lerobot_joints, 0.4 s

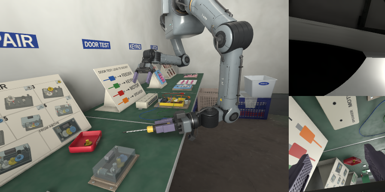R joints -24 4 -33 128 -18 -70 -7, 291 49 160, 35 51 -79, -82 58 0, 94. L joints -19 53 -72 68 84 13 76, 242 468 33, 99 -6 -13, 6 100 0, 36. Torso joints 512. Base. Camera 309 1042 320, -3 -97 -25, -100 5 -7
{"right_j1.pos": -24.2, "right_j2.pos": 4.0, "right_j3.pos": -33.0, "right_j4.pos": 128.3, "right_j5.pos": -18.1, "right_j6.pos": -70.0, "right_j7.pos": -7.0, "right_grip.pos": 100, "left_j1.pos": -18.7, "left_j2.pos": 53.3, "left_j3.pos": -72.4, "left_j4.pos": 67.7, "left_j5.pos": 83.9, "left_j6.pos": 12.6, "left_j7.pos": 75.8, "left_grip.pos": 38, "t1.pos": 512.2, "forward.pos": 0.0, "left.pos": 0.0, "turn_left.pos": 0.0}

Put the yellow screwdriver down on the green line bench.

{"right_j1.pos": -24.2, "right_j2.pos": 4.1, "right_j3.pos": -32.9, "right_j4.pos": 128.2, "right_j5.pos": -18.0, "right_j6.pos": -69.9, "right_j7.pos": -7.0, "right_grip.pos": 100, "left_j1.pos": -19.5, "left_j2.pos": 48.6, "left_j3.pos": -68.4, "left_j4.pos": 61.3, "left_j5.pos": 83.6, "left_j6.pos": 15.8, "left_j7.pos": 78.1, "left_grip.pos": 55, "t1.pos": 512.8, "forward.pos": 0.0, "left.pos": -0.1, "turn_left.pos": 0.0}
